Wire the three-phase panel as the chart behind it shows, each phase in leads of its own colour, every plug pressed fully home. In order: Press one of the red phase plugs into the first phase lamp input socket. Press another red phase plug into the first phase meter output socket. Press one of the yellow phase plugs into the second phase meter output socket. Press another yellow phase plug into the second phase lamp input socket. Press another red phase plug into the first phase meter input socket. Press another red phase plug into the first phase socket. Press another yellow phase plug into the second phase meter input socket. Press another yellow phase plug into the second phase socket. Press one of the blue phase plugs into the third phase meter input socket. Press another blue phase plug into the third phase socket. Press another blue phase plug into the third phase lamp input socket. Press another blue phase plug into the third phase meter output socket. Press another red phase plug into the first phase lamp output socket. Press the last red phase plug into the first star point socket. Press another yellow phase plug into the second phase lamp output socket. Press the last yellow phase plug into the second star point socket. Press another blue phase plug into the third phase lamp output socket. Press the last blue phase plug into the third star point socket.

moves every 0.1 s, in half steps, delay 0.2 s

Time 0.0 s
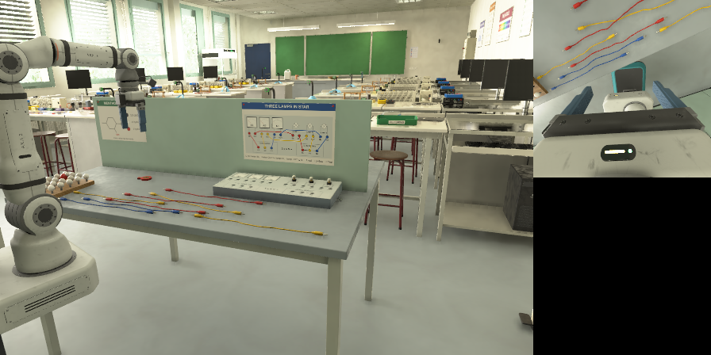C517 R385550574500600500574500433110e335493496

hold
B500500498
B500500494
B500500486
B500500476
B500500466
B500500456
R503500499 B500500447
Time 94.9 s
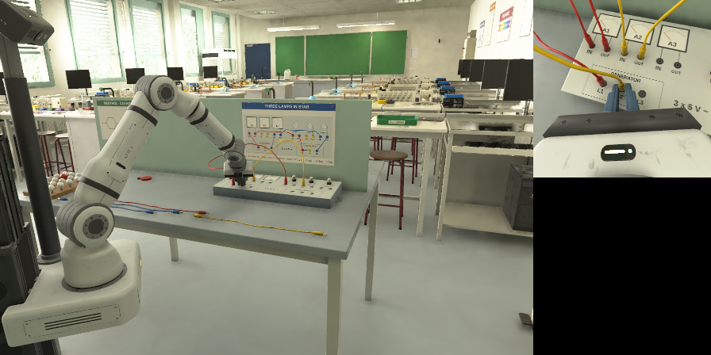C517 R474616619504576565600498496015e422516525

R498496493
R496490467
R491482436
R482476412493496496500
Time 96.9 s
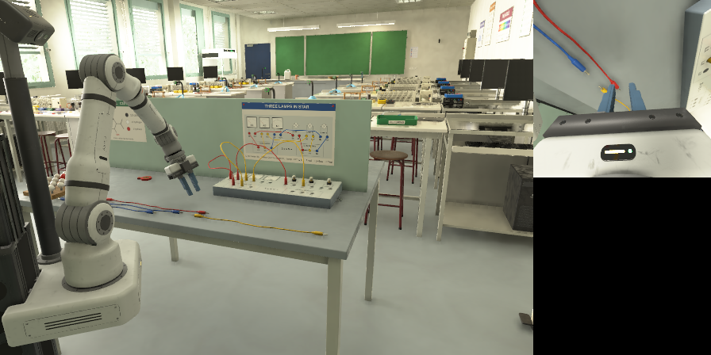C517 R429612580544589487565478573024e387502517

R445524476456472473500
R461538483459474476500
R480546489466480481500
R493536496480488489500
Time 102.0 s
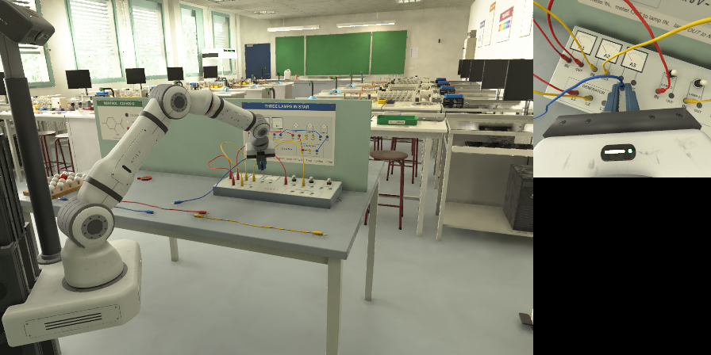C517 R496602627503579561600497498010e432526530

R496520507
hold
hold
hold
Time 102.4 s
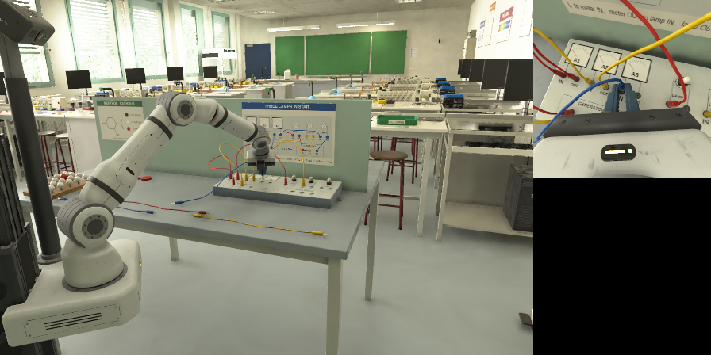C517 R495609631503577564600500495010e433528532

hold
R498500499502500501500
hold
hold
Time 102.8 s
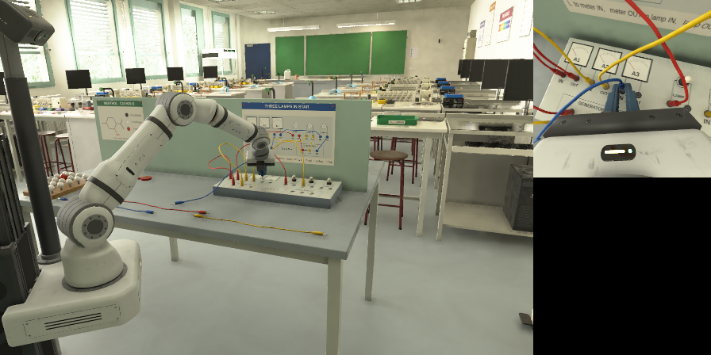C517 R495609631503577564600500495010e433528532

hold
R500502500
R500506500503500499500
R500510500503500497500
R498510499
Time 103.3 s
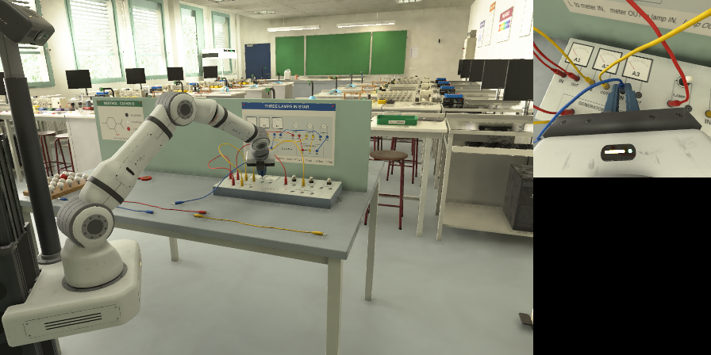C517 R495609631503576565600500495010e433528532

R497510501
R497510501
R500510500
R501510498
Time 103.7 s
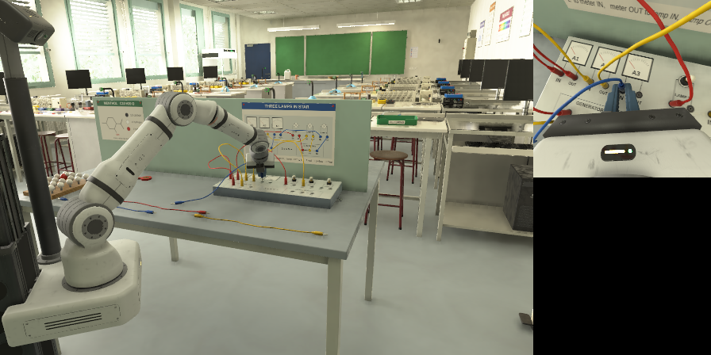C517 R495611631504575566600499495010e433529532

R500512500
R497514501
R499516502
R499518502
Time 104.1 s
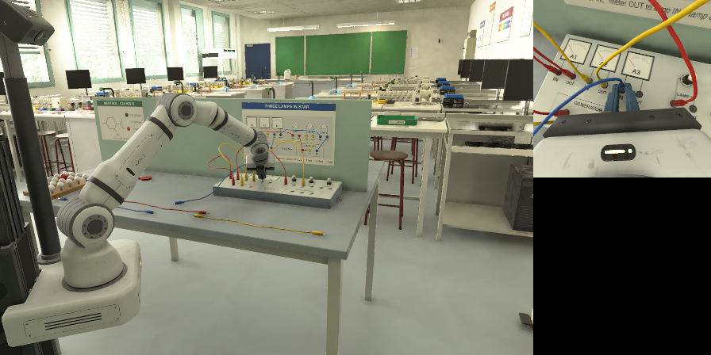C517 R495613631504575566600499495010e434529532

R498516499
R497518501
R499522502
R499524502
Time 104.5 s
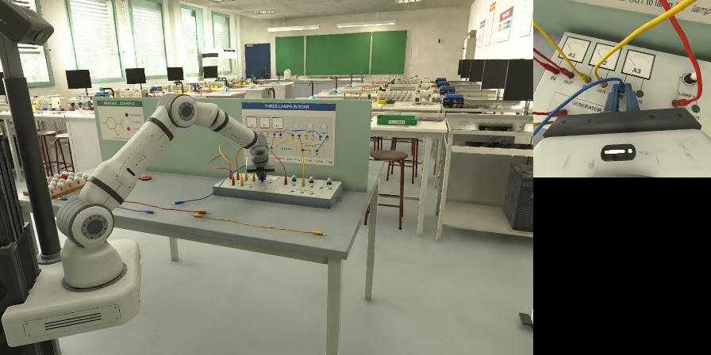C517 R495614631504575566600498495010e434530533

R499520502
hold
hold
R498510499
